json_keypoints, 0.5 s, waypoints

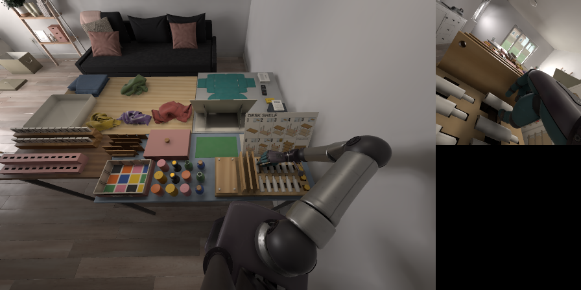R 440 80 75, -20 52 -83, -29 77 56, 16, tips 15 25 125, 15 68 126, 6 43 74, -10 40 66, -22 39 60. Camera 7 179 868, 49 20 -84, 38 -92 0
{"arm": {"points": [464.3, 17.3, 174.7, 445.5, 66.2, 65.3, 434.9, 93.9, 85.3], "thumb": [15.1, 25.1, 124.6], "index": [14.9, 68.3, 125.7], "middle": [6.2, 43.4, 74.5], "ring": [-9.6, 40.0, 66.4], "little": [-21.6, 39.1, 59.9]}}

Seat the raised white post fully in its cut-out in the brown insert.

{"arm": {"points": [458.3, 34.2, 150.5, 439.9, 83.1, 41.0, 429.5, 111.2, 61.2], "thumb": [15.2, 24.7, 124.6], "index": [14.2, 68.4, 125.6], "middle": [6.1, 43.4, 74.5], "ring": [-9.6, 40.0, 66.5], "little": [-21.4, 39.1, 60.3]}}
